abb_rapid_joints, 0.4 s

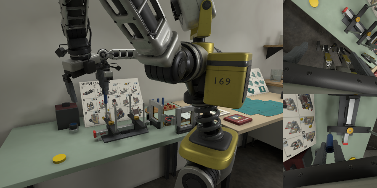R joints 95 -1 -95 50 -83 89 153, 544 13 235, 0 0 -100, -98 22 0, 18. L joints 5 130 -1 130 -46 57 27, 322 276 321, 13 -23 -97, -1 -97 23, 110. Torso joints 466. Base. Camera -161 613 450, 58 -78 -24, -80 -60 -1
T_ROB_R: MoveAbsJ [95.0,-0.8,-94.8,50.4,-83.1,89.3,153.5], vmax, fine, tool0;
T_ROB_R: g_MoveTo 18.1;
T_ROB_L: MoveAbsJ [5.2,130.1,-0.7,129.8,-45.5,56.8,26.9], vmax, fine, tool0;
T_ROB_L: g_MoveTo 110.0;
Set_torso [466.0];
Set_base [0.0,0.0,0.0];

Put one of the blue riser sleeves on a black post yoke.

T_ROB_R: MoveAbsJ [89.1,-1.0,-97.5,50.1,-85.9,83.5,153.5], vmax, fine, tool0;
T_ROB_R: g_MoveTo 0.3;
Set_base [-0.2,0.1,0.0];
